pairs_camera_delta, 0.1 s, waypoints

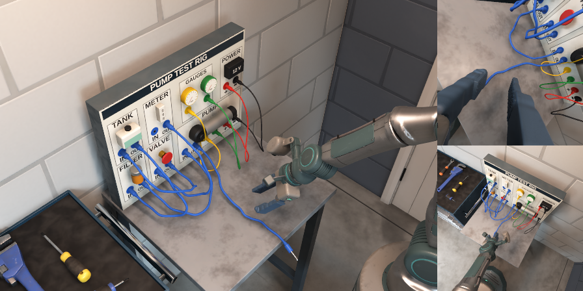R 117 135 1358, -53 38 76, -5 -91 42, 44. Base. Camera 2057, 0 -70 -71

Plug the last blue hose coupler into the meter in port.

position x=+4 y=+8 z=-5 rotation rx=-2.0 ry=-4.5 rz=-6.8 | base forward=+0 left=+0 turn_left=+0.0
